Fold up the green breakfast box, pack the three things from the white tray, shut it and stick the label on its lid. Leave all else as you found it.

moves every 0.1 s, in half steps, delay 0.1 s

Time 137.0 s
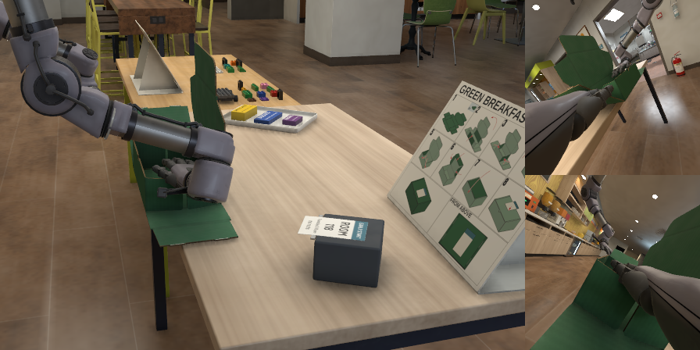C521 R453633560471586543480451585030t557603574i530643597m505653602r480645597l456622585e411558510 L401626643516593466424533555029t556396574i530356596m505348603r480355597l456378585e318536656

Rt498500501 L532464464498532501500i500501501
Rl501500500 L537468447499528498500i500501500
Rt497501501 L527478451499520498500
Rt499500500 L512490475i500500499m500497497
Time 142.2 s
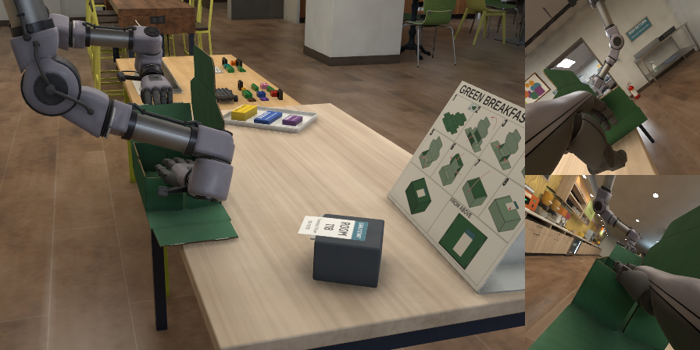C521 R453633560471586542480451585029t552604574i530643597m505653602r480645597l456622585e410558510 L430610642512591459475542587042t515482624i523424625m505425625r489460566l473462560e352550657

L517474431500498500500
Rt503499501 L518480430
Rl500501500 L518488433503500501500
L517498436507502503500
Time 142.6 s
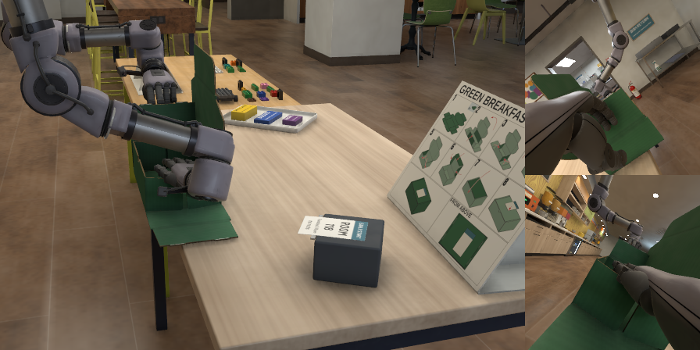C521 R453633560471586542480451585029t554604574i530643597m505653602r480645597l456622585e410558510 L434605627512591460475542587042t515482624i523424625m505426625r489460566l473462560e350554647

L514510445507500503500
L511522455504500502500m500495501
Rl501499501 L506526469m500496501
Rl501499501 L503530476503500501500
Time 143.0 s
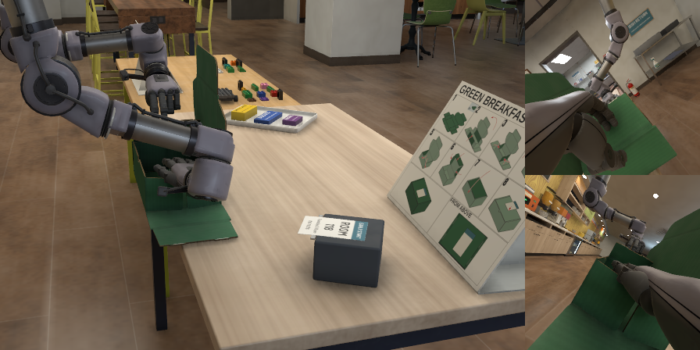C521 R453632560472586542479451585029t554604574i530643597m505653602r480645597l456623585e410558510 L437607617510593464474538589040t515482624i523428625m505426625r489460566l473462560e354558632

L503530479i500496501
Rt501500500 L500530486503500501500i500496501
L497524492m500497501
Rt501500500
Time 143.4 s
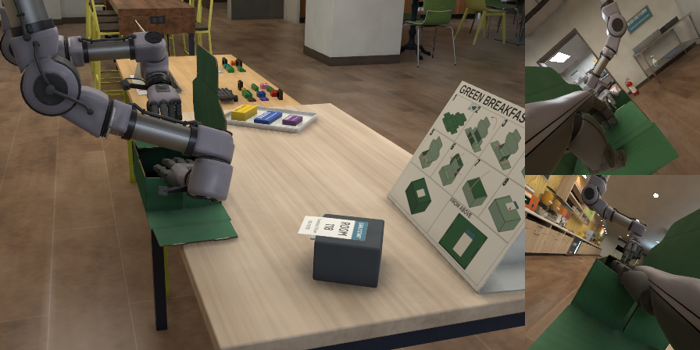C521 R453633560472586542479451585029t555604574i530643597m505653602r480645597l456622585e410558510 L439613613511593465474537589042t515482624i523424626m505425625r489460566l473462560e357559626

Rt501499501 Li500501499
hold
Li500501500
L497510499504502502500
L498520497509502503500t500497500i500501500m500501500l500500499
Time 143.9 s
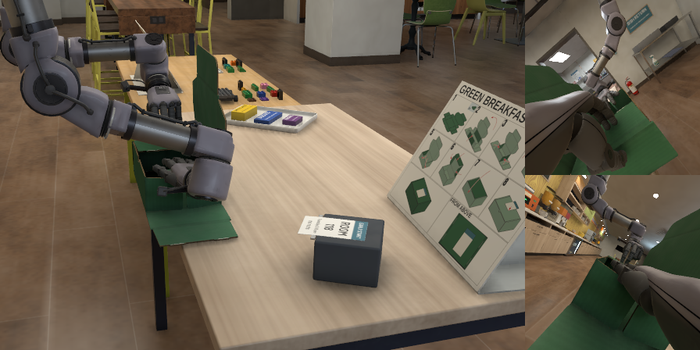C521 R453632560472586542479451585030t556604575i530643597m505653602r480645597l456622585e410558510 L439613613511593465474537589043t515482624i523424625m505424625r489460566l473462560e357559626

L499524496513500506500t501492499i500503499m500504499r500500498l500500498
L502522496519500507500t501490498i500504499m500505499r500500497l500500497
Rt499500500 L506520494524500508500t500494499i500502500m500503500r500500497
L511518491527500508500r500500497l500500498
